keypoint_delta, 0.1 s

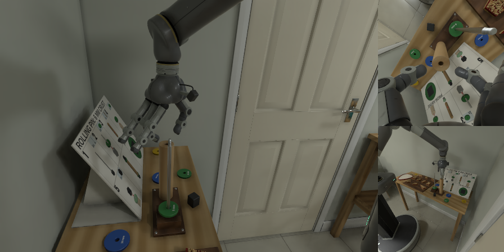R -51 282 569, 0 100 0, -70 0 -71, 58, tips 0 -42 166, 30 125 157, 0 40 168, -30 124 157. Camera 526, 2 41 91, 100 -5 0

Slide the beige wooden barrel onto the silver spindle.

R500507500497500497503500503t500501498i500499500m500498497r500500500
